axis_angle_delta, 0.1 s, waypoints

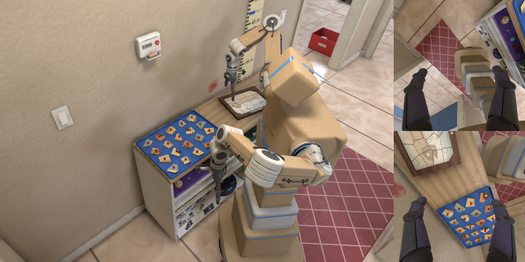R 190 -517 249, -1 0 -100, -12 99 0, 126, tips 0 -74 146, 0 74 147. L 374 166 275, 0 0 -100, 0 -100 0, 126, tips 0 75 146, 0 -74 147. Base. Camera 530 849 1286, -8 -71 -70, -100 9 1

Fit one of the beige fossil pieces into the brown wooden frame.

right position: -0.1 -0.1 0.0; rotation: 0.44 -0.86 -0.26 0.2; thumb: 0.0 0.0 0.0; index: 0.0 0.0 0.0
left position: -0.1 0.0 0.0; rotation: 0.62 -0.74 -0.27 0.2
base: 1.8 2.4 8.4
